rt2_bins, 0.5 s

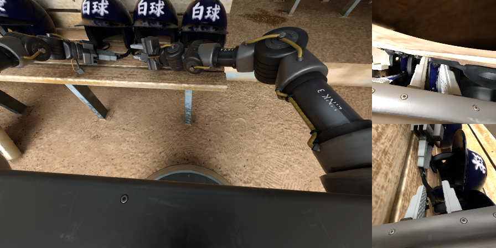R 657 254 69, 42 89 -18, 25 8 97, 30. L 701 396 16, 50 -75 -44, 83 56 0, 24. Head 4 59. Camera 118 5 395, 51 3 -86, 7 -100 0

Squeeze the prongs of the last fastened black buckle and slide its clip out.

0 128 128 128 128 128 128 211 128 123 133 136 114 122 255 128 128
